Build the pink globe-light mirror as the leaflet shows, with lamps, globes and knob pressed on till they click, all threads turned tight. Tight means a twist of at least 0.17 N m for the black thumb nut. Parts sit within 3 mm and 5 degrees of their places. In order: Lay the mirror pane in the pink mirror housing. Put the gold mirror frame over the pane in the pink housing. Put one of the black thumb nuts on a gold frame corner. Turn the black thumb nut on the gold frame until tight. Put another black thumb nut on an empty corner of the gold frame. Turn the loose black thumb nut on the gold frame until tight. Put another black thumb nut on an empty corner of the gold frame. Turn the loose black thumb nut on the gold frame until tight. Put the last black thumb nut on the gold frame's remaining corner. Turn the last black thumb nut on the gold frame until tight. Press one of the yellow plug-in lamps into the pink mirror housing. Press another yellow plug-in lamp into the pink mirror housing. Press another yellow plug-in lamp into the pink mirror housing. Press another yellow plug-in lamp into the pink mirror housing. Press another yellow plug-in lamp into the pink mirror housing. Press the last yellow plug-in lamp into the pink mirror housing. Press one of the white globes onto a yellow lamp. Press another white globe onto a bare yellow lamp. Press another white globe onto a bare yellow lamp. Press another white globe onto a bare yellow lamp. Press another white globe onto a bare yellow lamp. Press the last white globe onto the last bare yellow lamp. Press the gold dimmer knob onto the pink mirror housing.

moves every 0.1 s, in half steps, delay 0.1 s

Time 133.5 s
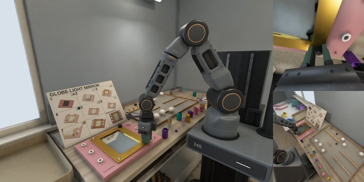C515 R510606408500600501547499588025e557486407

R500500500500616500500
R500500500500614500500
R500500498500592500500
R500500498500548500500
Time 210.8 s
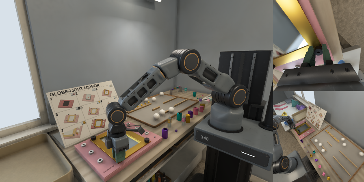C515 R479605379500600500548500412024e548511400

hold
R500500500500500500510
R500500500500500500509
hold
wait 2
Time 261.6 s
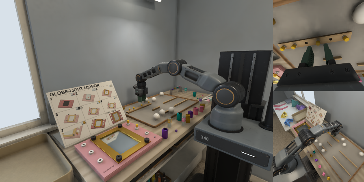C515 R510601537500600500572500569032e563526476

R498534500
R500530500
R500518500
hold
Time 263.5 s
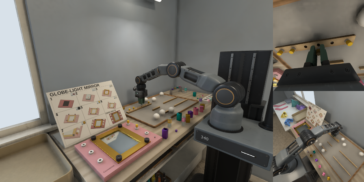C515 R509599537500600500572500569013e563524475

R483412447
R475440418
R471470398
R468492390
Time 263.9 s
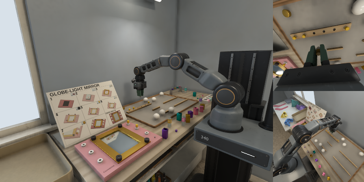C515 R505583525500600501572500569013e563510465

R466500389
R466500389
R466500389
R466500389
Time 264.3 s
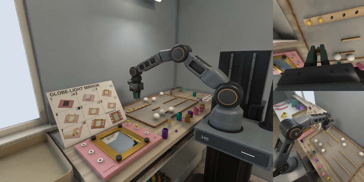C515 R498583501500600501572500569013e562502454

R466500389
R466498389
R468500388
R468500388
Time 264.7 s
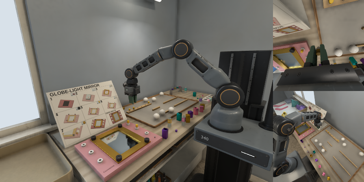C515 R491583478500600501572500569013e560498443

R466500389
R466498389
R466500389
R468500388
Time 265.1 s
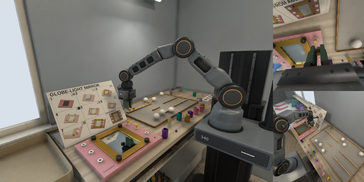C515 R484583458500600501572500569013e558497436

R466500389
R466500389
R466500389
R468500388
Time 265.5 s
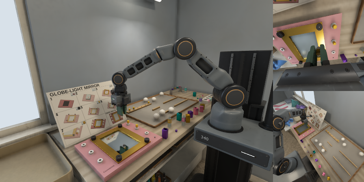C515 R476583432500600501572500569013e554500424

R468500388
R466502391
R466504391
R469512394
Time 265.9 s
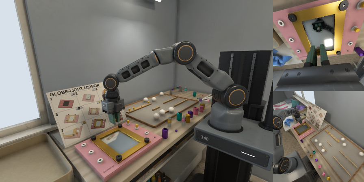C515 R469583409500600501572500569013e548507414

R471522398
R474534408
R474542414
R478542428
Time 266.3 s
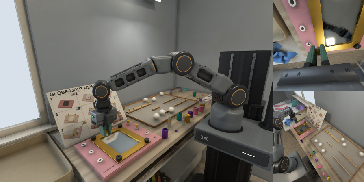C515 R463588388500600501572500569013e543519404

R483536445
R489524467498500500500
hold
hold
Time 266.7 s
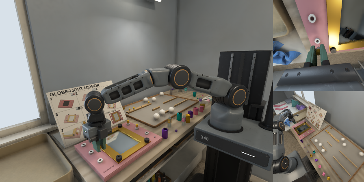C515 R460595378500600500572500569013e540527400

hold
R500500500
hold
hold
hold
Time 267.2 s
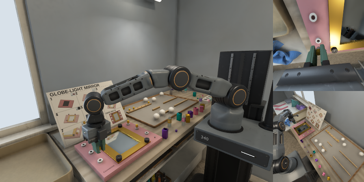C515 R460595378500600500572500569013e540527400

R498518500
R498536502
R498542502
R498532500
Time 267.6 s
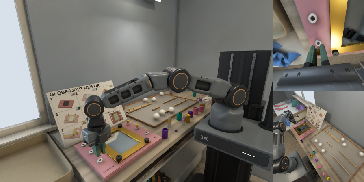C515 R459600378500600500572500569013e539530400

R498524500
R500518500
R500516500
R500516500
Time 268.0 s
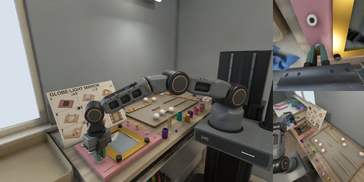C515 R459604378500600500572501569013e538532400

R500520500
R500520500
R498526500
R498532500
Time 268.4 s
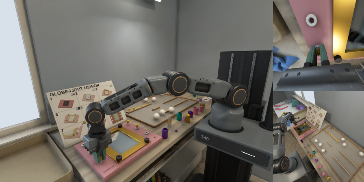C515 R459605378499600500572501569013e538533400

hold
R500534500
hold
hold
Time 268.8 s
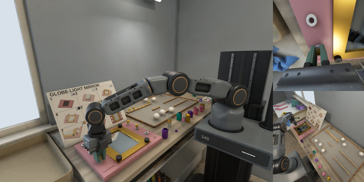C515 R459605378499600499572501569013e538533400

R500524500
R500514500
R500504500
R500496500
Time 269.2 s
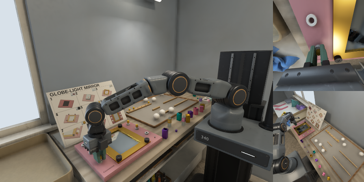C515 R459605378499600500572501569013e538533400

hold
hold
R500494500500500500519
hold
hold
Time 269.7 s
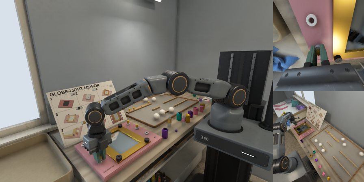C515 R459605378500600500572500569013e538532400

hold
hold
hold
hold
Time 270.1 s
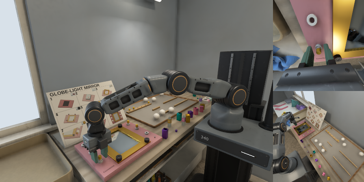C515 R459604378500600500572501569032e538532400

hold
R500476500
R500448502
R503418510
R510408523
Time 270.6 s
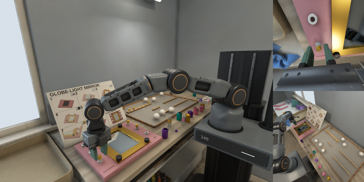C515 R460597378500600500572501569032e540527401

R519420553
R529446580
R535474597
R539492603
